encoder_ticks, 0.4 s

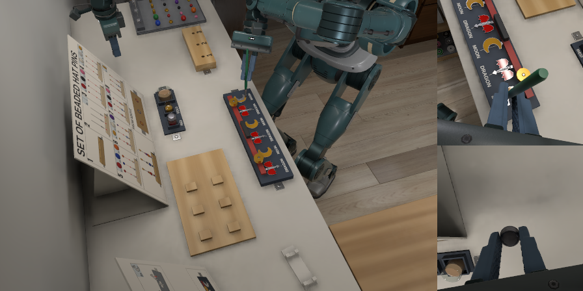R joints 109 46 -104 60 -79 95 -143, 565 -390 118, 1 0 -100, -41 -91 0, 24. L joints 117 -1 -100 112 -94 98 -43, 373 -19 103, 54 27 -80, 46 -89 0, 7. Torso joints 248. Base. Camera 1025 534 843, -43 -45 -78, -70 72 -3
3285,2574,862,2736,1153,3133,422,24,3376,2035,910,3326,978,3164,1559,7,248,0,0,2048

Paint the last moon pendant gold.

3285,2574,862,2736,1153,3133,422,18,3386,2043,925,3320,991,3170,1544,0,248,0,0,2048
